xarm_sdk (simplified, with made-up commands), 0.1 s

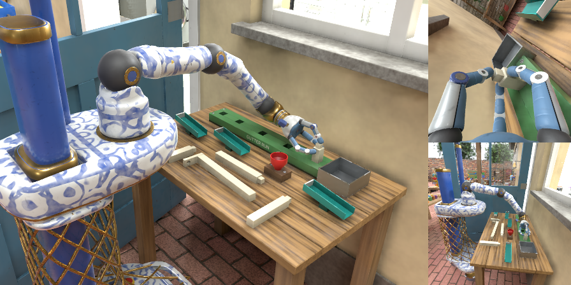R 646 -237 94, 4 -96 -27, -1 27 -96, 28, tips 0 -21 146, 21 12 146, -18 11 146. Base. Camera -445 -968 800, 57 66 -48, 76 -65 1
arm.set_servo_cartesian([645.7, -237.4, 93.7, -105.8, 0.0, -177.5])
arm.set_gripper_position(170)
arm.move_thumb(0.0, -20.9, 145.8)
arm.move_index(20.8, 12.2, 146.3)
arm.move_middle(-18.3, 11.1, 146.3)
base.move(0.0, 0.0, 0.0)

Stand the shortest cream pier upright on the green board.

arm.set_servo_cartesian([646.0, -237.2, 92.3, -105.8, 0.0, -177.4])
arm.set_gripper_position(80)
arm.move_thumb(0.0, -18.7, 144.8)
arm.move_index(8.9, 8.7, 142.1)
arm.move_middle(-7.5, 8.8, 142.3)
base.move(0.1, 0.1, 0.0)
